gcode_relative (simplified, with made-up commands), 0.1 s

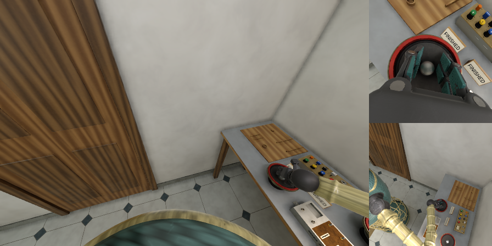R 611 -459 92, 59 -24 -77, -40 -92 -1, 43. Base. Camera 133 19 776, 74 18 -65, 24 -97 0

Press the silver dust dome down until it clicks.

G91 G1 X0.4 Y-0.4 Z3.2
